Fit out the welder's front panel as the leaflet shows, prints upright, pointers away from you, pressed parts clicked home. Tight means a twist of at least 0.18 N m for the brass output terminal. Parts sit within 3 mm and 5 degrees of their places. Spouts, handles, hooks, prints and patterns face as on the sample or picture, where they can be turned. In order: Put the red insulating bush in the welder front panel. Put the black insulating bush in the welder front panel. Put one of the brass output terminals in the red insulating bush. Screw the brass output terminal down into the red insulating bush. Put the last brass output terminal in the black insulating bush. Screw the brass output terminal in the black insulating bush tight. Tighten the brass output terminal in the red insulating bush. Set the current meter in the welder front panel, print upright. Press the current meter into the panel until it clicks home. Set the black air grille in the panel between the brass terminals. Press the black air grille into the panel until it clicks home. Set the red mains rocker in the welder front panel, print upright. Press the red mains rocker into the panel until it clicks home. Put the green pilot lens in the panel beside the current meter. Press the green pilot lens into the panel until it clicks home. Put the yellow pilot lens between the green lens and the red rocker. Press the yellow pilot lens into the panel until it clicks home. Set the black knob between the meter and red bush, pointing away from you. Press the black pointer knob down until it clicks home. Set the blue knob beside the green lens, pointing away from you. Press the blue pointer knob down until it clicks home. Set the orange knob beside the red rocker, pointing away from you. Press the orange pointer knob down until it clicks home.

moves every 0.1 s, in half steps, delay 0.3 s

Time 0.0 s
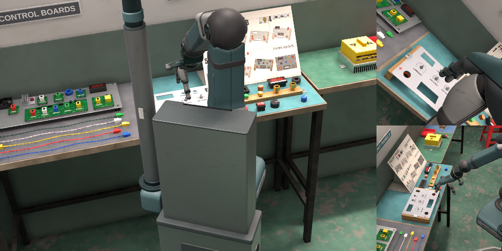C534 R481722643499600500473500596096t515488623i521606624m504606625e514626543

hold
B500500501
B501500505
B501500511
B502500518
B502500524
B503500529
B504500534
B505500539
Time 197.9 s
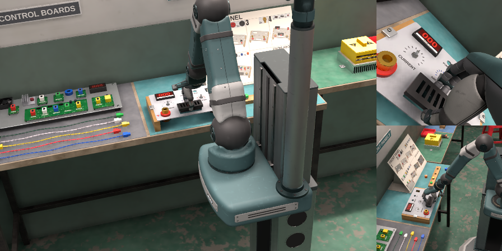C534 R483759674500600500475500597036t515520624i521572625m504572625e506635597

R500506498
hold
R500504500
R500506500
hold
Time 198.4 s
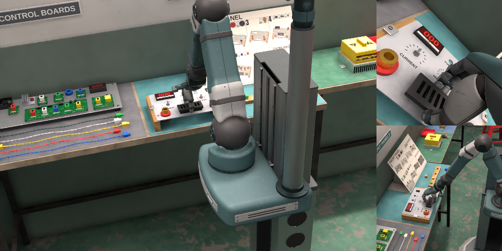C534 R483760674500600500475500597036t514521624i521572625m504572625e506636598

hold
hold
Rt501510498i500493499m500496499
Rt499500500i500499500m500499500
Rt500498500i500502500m500502500
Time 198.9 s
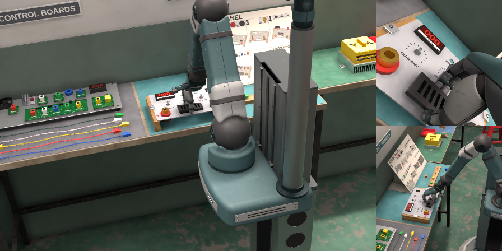C534 R483761674500600500475500597036t514521624i521572625m504572625e506636599

Rt500496500i500504500m500504500
Rt500495500i500506500m500506500
Ri500505500
Rt500498500i500503500
hold
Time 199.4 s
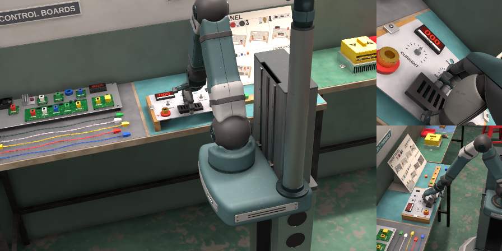C534 R483761674500600500475500597043t515517624i521575625m504576625e506636599

R500494500t501500500
R500488500
R500482498t500506500i500495500m500495500
R503482496t500505500
R505486497t500505500i500495500m500495500
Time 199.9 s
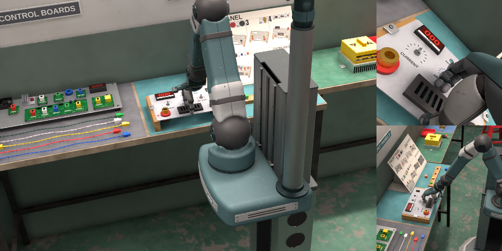C534 R483760674500600500475500597050t515514624i521579625m504579625e506635598

Rt500504500i500496500m500495500
Ri500497500
Rt500502500m500499500
Rt501509499i500494499m501497499
Rt500509500i500496500m500495500
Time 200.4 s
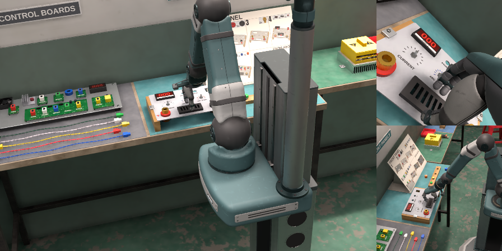C534 R483757674500600500475500597036t515521624i521572625m504572625e507634596

Rt500503500i500496500m500495500
Rt499502501i500497501m500496501
Rt500502500i500496500m500496500
Rt500501500i501500500m500499500
Rt501509498i500494499m500496499
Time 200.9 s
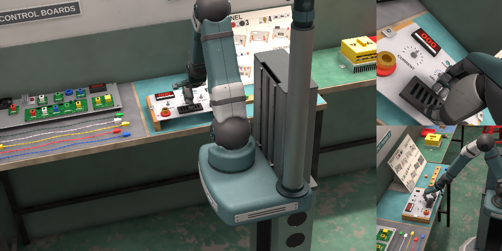C534 R483757674500600500475500597023t515528624i521566625m504566626e507634596

Rt500499500i501500500m500499500
R500506500t500506498i500495499m500497499
R500510500t499497500i500501500m500501500
R500514500t500505499i499496499m500498499
R500514500t501511497i499493498m500496499
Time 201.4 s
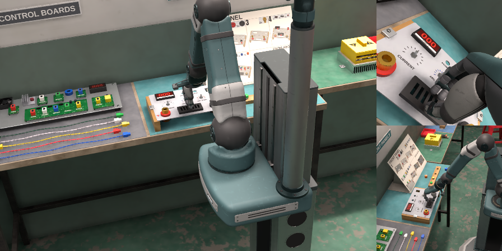C534 R483758674500600500475500597015t516532624i521562625m504563625e507634596

R500514498t502517495i499489497m500494498
R500520500t502514496i500492498
R500522500t500504499i500498500m500499500
R501526496498500500500t499486504i501511503m500507503
R501530496t499483505i501513504m500508504
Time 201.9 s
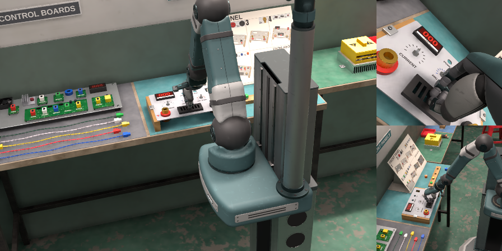C534 R483760674500600501475499597000t516544621i520553622m504557623e506635598

R498502502500500500500t498481505i501515504m500510504
Rt498479505i501516504m500511504
Rt499481504i501512503m500508503
Ri500500501m500503501
Ri500494499
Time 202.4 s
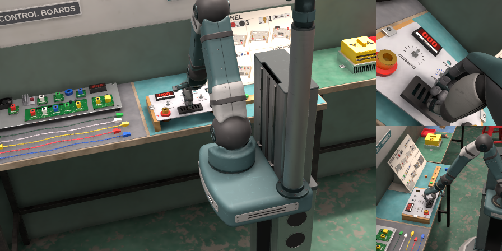C534 R483759675499600502475498597018t515532624i521566626m504564626e506635598

Rm500501500
R503526494498500500500t500491501i500496499m500497499
R506546489496500497500m500496499
R506554487494500497500t500493501
Rt500493501
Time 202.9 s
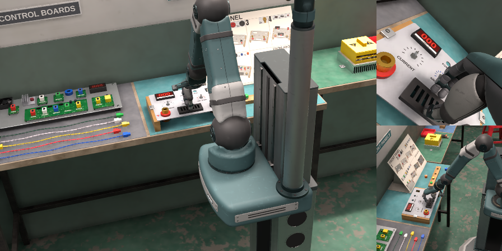C534 R483759675499600502476498597023t515527625i521564626m504566626e506635598

Rm500498500
hold
Rt500495502m500498500
R506544489
R506532489t500491502i499505500m500502500
R506520491i499505500m500504500
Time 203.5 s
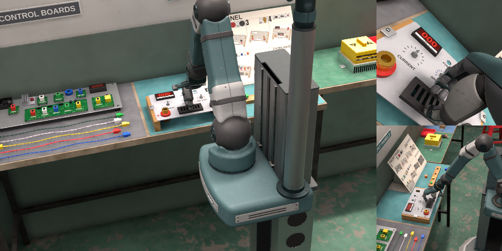C534 R483759675500600501476499597020t515528624i521563625m504564625e506635598

R505510493
R505500495t501484501i500506500m500507500
R505492497t500494500i500506501m500506500
R504490501t500503499i500504500m500503500
R502492500t500506499i500499500m500499500
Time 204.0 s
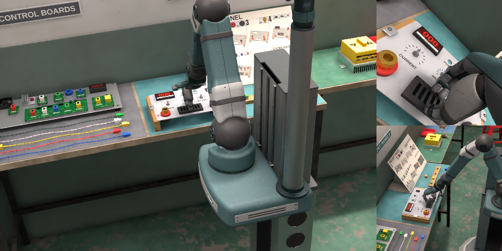C534 R483759673500600499475501597033t515520626i521568625m504568625e507635597

R500498500t500505499
hold
hold
Rt500501500
hold
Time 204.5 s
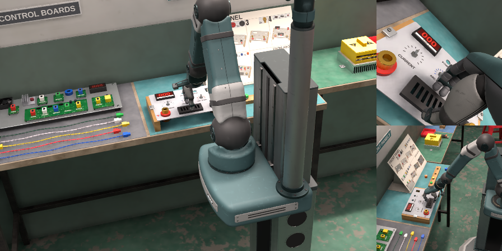C534 R484757674500600499475501597031t515524624i521570625m504569625e507634596

Rt500495501i500507502m500494497
Rt500483502i498519502m501482484
Rt500471500i496529499m502475464
Rt500470498i495527497m502481460
Rm501493472
Ri498507498
Rm500500494
Rm500500495
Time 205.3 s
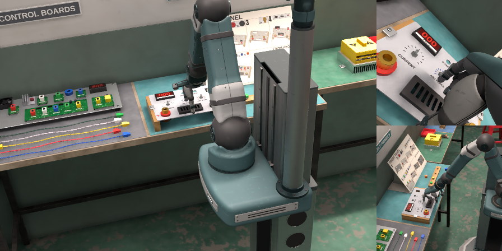C534 R484757674500600499475501597067t515491624i516604624m506543582e507634596

R502500500t500507501i500493501m500501496
R511494496500498498500t500516501i500483501
R522488491501498496500i500484501
R533482487503496492500t500511500i500487500
R539480484504494490500t500512500i500487500
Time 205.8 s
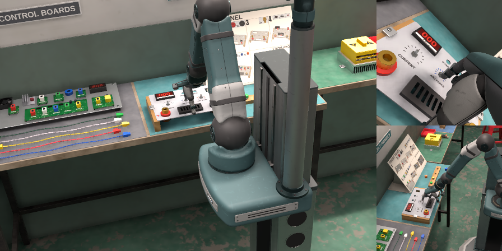C534 R484757674501600499475501597064t515493624i515600625m506544574e507634595

R539480486501496492500t500514500i500487500
R530486489501502496500t500512500i500489500
R519494495t500509500i500495500
Rt500502500i500497500
R502500500t500502500
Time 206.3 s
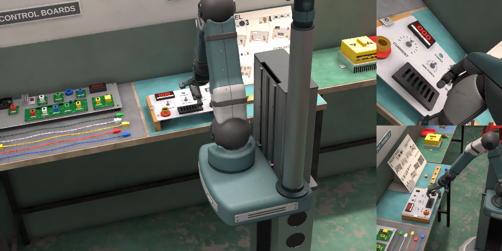C534 R493752670507600501473501596028t515516625i515575625m506544574e511631589

Ri500497500
Rt500502500i500499500
Rt500507499i500494499m500500499 B494500500
Rt500501500i500501500m500499500 B483500500
Rm500500501 B469500500
Rm500500501 B457500500
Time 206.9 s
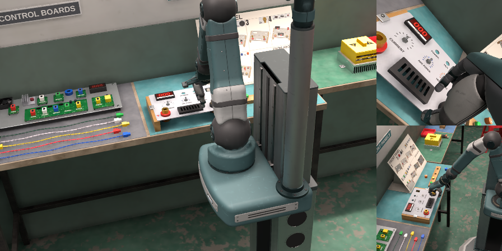C534 R494752670507600501474501596022t515521625i516572625m506544574e512631588

B447500500
B440500500
B436500500
B434500500
B436500500
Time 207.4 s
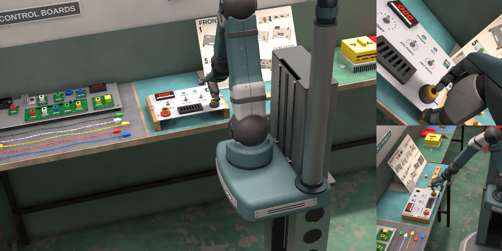C534 R514752675507600501474501596021t515522625i516572625m506544574e534631594

B441500500
B450500500
B460500500
B472500500
B485500500
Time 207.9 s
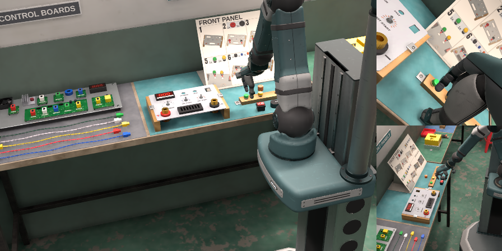C534 R545752682507600501474501596021t515521625i516572625m506544574e565631601

hold
hold
hold
hold
hold
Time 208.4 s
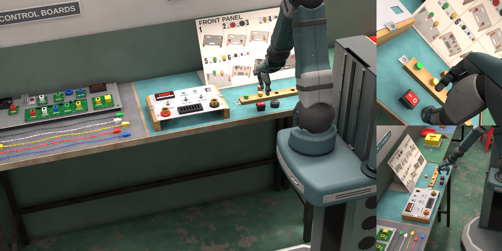C534 R555752685507600501474501596021t515521625i516572625m506544574e572631603

hold
R496516501
R493532505500498500500
R489552508
R484562510502498500500
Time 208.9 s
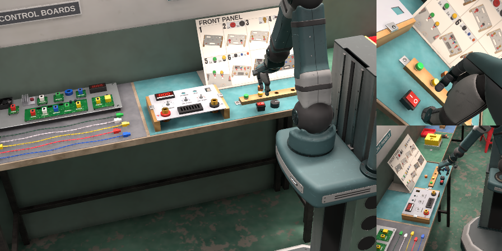C534 R555752685507600501474500596021t515521625i516572625m506544574e572631604

R489560506502498500500
R493548503
R498534500500500500500
R500524500
R500512500
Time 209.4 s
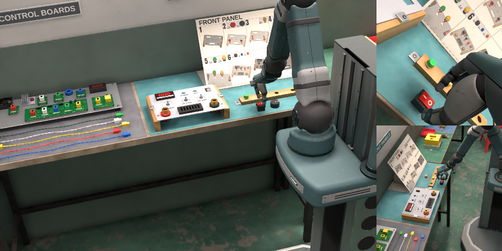C534 R552766687507600502472500596021t515521625i516572625m506544574e569637617

hold
hold
Rt500506500i499496500
R500500500
Rt500506500i500496500
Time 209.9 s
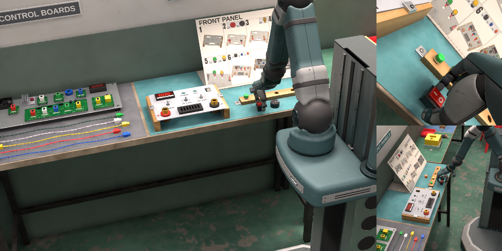C534 R552770686507600502472500596021t515521625i516572625m506544574e568639620

Rt500505500i500495500
Rt500505500i500495500
Rt500502500i500498500
Rt500503499i500497499m500500499
Rt501507498i501493498m500500497
